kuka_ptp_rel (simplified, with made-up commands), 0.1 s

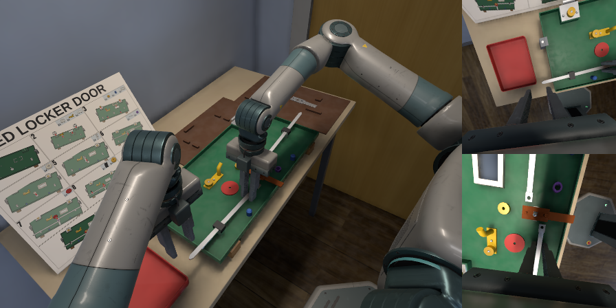R joints 108 11 -102 106 -74 72 -4, 502 71 16, -1 10 -100, -100 -9 0, 17. L joints 122 61 -100 119 112 -98 58, 477 334 128, 0 0 -100, 0 -100 0, 40. Torso joints 548. Camera 166 491 686, 50 -53 -69, -76 -65 -5

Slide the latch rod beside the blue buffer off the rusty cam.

R: PTP_REL {A1 0.04, A2 0.08, A3 0.03, A4 0.03, A5 0.05, A6 0.05, A7 -0.05}
R: GRIP(30.2)
L: PTP_REL {A1 -0.02, A2 -0.07, A3 0.00, A4 0.00, A5 0.00, A6 0.04, A7 0.06}
